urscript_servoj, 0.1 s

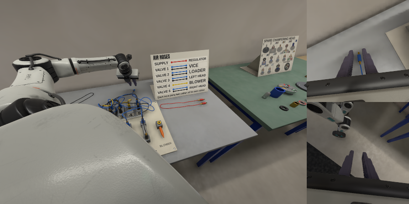R joints 103 107 -86 109 113 -105 99, 270 -462 195, 0 34 -94, 100 0 0, 27. L joints 20 86 -30 96 60 -63 -121, 469 612 66, 37 33 -87, 67 -74 0, 27. Torso joints 340. Base. Head 45 45. Camera 127 57 511, 50 50 -71, 71 -71 0
servoj([1.8064, 1.8601, -1.5030, 1.9090, 1.9640, -1.8318, 1.7208]) # right
rq_move(202) # right
servoj([0.3502, 1.5031, -0.5244, 1.6808, 1.0411, -1.0937, -2.1193]) # left
rq_move(200) # left
set_torso([0.340])
set_base([0.000, 0.000, 0.0000])
set_head([0.7852, 0.7870])

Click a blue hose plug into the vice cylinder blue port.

servoj([0.3376, 1.5012, -0.5324, 1.6842, 1.0272, -1.0820, -2.0954]) # left
set_base([0.000, 0.000, -0.0004])
